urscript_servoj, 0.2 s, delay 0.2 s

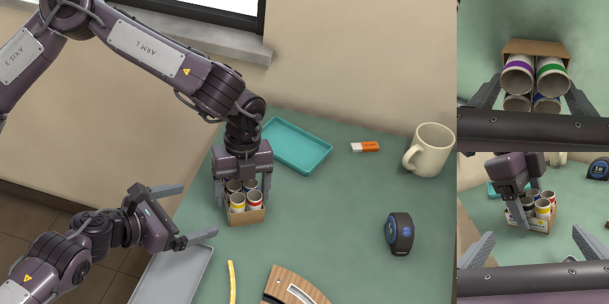R joints 87 -9 -94 82 -18 -27 -82, 467 371 71, 43 84 -34, 89 -46 0, 110. L joints -30 132 9 82 -54 44 63, 518 474 30, 11 -14 -98, 77 64 0, 84. Torso joints 507. Camera 795 -138 855, -31 62 -72, 88 47 2
servoj([1.5172, -0.1507, -1.6330, 1.4388, -0.3076, -0.4786, -1.4369]) # right
rq_move(0) # right
servoj([-0.5266, 2.3076, 0.1550, 1.4374, -0.9506, 0.7679, 1.1028]) # left
rq_move(60) # left
set_torso([0.507])

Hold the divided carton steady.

servoj([1.5169, -0.1511, -1.6337, 1.4382, -0.3066, -0.4784, -1.4373]) # right
servoj([-0.5301, 2.2950, 0.1564, 1.4397, -0.9417, 0.7599, 1.1037]) # left
rq_move(107) # left
